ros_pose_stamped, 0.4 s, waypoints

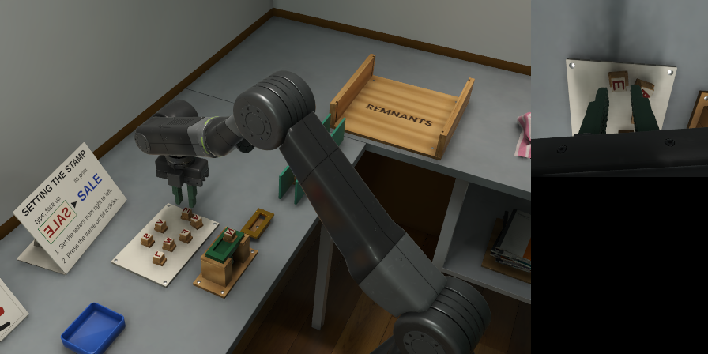R 714 72 67, 0 0 -100, -85 -53 0, 24. Base. Camera -192 577 995, 59 -49 -64, -63 -77 1
pose: {position: {x: 0.7142, y: 0.0718, z: 0.0668}, orientation: {x: 0.875, y: -0.483, z: 0.000, w: 0.000}}
gripper: {position: 0.0238}
base: {forward: 0.0000, left: 0.0000, turn_left: 0.000}

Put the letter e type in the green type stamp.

pose: {position: {x: 0.7144, y: 0.0728, z: 0.0321}, orientation: {x: 0.875, y: -0.484, z: 0.000, w: 0.000}}
gripper: {position: 0.0233}
base: {forward: -0.0002, left: 0.0000, turn_left: 0.000}
